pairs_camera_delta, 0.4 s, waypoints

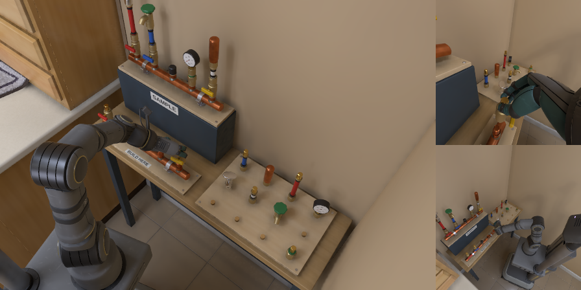R -118 12 1172, 30 11 95, 84 44 -32, 9, tips 12 27 104, 19 47 105, 3 49 105. Base. Camera 1105, 4 -62 -78

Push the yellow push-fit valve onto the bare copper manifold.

position x=-11 y=+0 z=+16 rotation rx=+0.1 ry=-1.1 rz=-0.8 grip=-9 thumb thumb_x=+4 thumb_y=+13 thumb_z=-4 index index_x=-2 index_y=-8 index_z=-3 middle middle_x=+0 middle_y=-3 middle_z=-1 | base forward=+0 left=+0 turn_left=+0.0
